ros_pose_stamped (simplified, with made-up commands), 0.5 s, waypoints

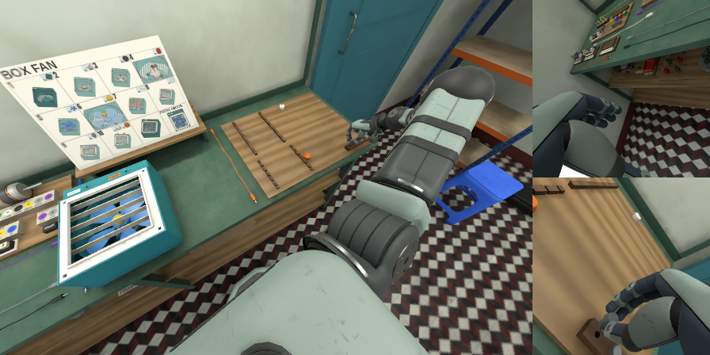R 334 -663 76, 1 -1 -100, 100 -6 1, 8, tips 13 30 104, 20 49 105, 5 51 105, -8 34 50. L 141 588 170, 0 0 -100, -63 -78 0, 81, tips 13 10 103, 18 -89 104, 3 -89 105, -11 -90 102. Base. Head -37 57. Camera 108 -43 640, 43 -32 -84, -60 -80 0
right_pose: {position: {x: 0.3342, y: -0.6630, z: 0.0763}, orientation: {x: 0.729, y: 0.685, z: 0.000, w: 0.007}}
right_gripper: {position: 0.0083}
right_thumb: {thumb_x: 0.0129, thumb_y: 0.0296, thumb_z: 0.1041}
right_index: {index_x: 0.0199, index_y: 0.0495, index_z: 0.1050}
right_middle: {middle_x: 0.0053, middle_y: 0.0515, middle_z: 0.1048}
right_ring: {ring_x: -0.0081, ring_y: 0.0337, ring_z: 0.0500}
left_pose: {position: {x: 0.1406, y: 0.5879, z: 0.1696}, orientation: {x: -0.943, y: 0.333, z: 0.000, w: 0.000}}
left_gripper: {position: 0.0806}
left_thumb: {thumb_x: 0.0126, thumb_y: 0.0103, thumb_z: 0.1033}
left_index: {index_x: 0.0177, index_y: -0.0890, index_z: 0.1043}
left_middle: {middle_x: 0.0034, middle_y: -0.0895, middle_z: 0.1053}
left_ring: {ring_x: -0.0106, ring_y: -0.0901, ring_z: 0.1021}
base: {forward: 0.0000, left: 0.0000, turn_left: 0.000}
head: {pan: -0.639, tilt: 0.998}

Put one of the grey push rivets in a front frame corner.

right_pose: {position: {x: 0.3468, y: -0.5448, z: 0.0974}, orientation: {x: 0.622, y: 0.783, z: -0.001, w: 0.003}}
right_gripper: {position: 0.0000}
right_thumb: {thumb_x: 0.0142, thumb_y: 0.0366, thumb_z: 0.1020}
right_index: {index_x: 0.0191, index_y: 0.0454, index_z: 0.1036}
right_middle: {middle_x: 0.0052, middle_y: 0.0487, middle_z: 0.1038}
right_ring: {ring_x: -0.0081, ring_y: 0.0355, ring_z: 0.0480}
left_pose: {position: {x: 0.1409, y: 0.5885, z: 0.1691}, orientation: {x: -0.943, y: 0.333, z: 0.000, w: -0.001}}
base: {forward: 0.0001, left: 0.0000, turn_left: 0.000}
